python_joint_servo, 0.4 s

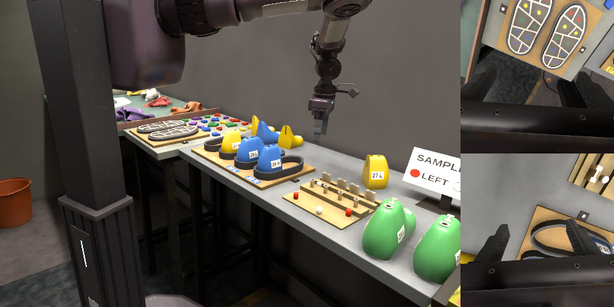R joints 109 67 -129 97 -68 5 23, 451 -400 132, 0 1 -100, -100 -9 0, 78. L joints 144 51 -143 98 -79 29 125, 482 357 330, 0 0 -100, 0 -100 0, 110. Torso joints 870. Base. Camera -516 -690 430, 78 52 -35, 55 -83 0
right.servo_j([1.904, 1.176, -2.250, 1.692, -1.183, 0.091, 0.398])
right.gripper.move(0.078)
left.servo_j([2.505, 0.890, -2.488, 1.704, -1.386, 0.510, 2.173])
left.gripper.move(0.110)
torso.move(0.870)
base.move(0.000, 0.000, 0.000)

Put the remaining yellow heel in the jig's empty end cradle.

right.servo_j([1.874, 1.288, -2.225, 1.474, -1.216, 0.121, -0.140])
left.servo_j([2.505, 0.888, -2.488, 1.703, -1.387, 0.511, 2.173])
